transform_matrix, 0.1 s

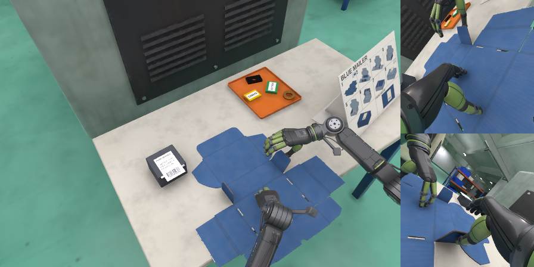R 638 -115 79, 22 56 -80, 28 75 60, 77, tips 14 0 125, 21 92 126, 4 92 125, -12 92 122, -27 93 108. L 495 24 16, -3 -2 -100, -86 52 2, 96, tips 20 10 123, 21 -104 125, 4 -108 123, -13 -107 122, -28 -105 102. Base. Camera 223 414 989, 56 -29 -77, -53 -85 -6
right matrix: -0.933 0.282 0.224 0.638 0.360 0.747 0.559 -0.115 -0.010 0.602 -0.798 0.079; gripper: 0.077; thumb: 0.014 0.000 0.125; index: 0.021 0.092 0.126; middle: 0.004 0.092 0.125; ring: -0.012 0.092 0.122; little: -0.027 0.093 0.108
left matrix: -0.515 -0.856 -0.031 0.495 -0.856 0.516 -0.021 0.024 0.034 0.015 -0.999 0.016; gripper: 0.096; thumb: 0.020 0.010 0.123; index: 0.021 -0.104 0.125; middle: 0.004 -0.108 0.123; ring: -0.013 -0.107 0.122; little: -0.028 -0.105 0.102
base: 0.000 0.000 0.000

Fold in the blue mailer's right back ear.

right matrix: -0.958 0.247 0.147 0.638 0.288 0.842 0.456 -0.087 -0.011 0.479 -0.878 0.080; gripper: 0.073; thumb: 0.015 0.003 0.125; middle: 0.004 0.091 0.125
left matrix: -0.515 -0.854 -0.078 0.492 -0.856 0.516 -0.004 0.027 0.044 0.065 -0.997 0.002; thumb: 0.016 0.011 0.123; index: 0.022 -0.107 0.124; middle: 0.005 -0.104 0.127; ring: -0.012 -0.107 0.122
